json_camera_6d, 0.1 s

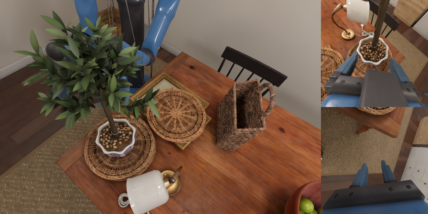R -469 -38 782, -17 87 46, -12 44 -89, 40. L -185 -14 647, 0 99 13, -99 1 -10, 94. Camera 812, 9 -53 -84
{"right": {"position": [-0.469, -0.038, 0.782], "rotation": [0.978, 0.204, -0.036, -0.125, 0.441, -0.889], "gripper": 0.040}, "left": {"position": [-0.185, -0.014, 0.647], "rotation": [0.105, 0.128, -0.986, -0.994, 0.009, -0.105], "gripper": 0.094}}

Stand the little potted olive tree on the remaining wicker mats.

{"right": {"position": [-0.469, -0.038, 0.782], "rotation": [0.978, 0.204, -0.036, -0.125, 0.440, -0.889], "gripper": 0.040}, "left": {"position": [-0.187, -0.043, 0.660], "rotation": [0.112, 0.203, -0.973, -0.994, 0.015, -0.111], "gripper": 0.094}}
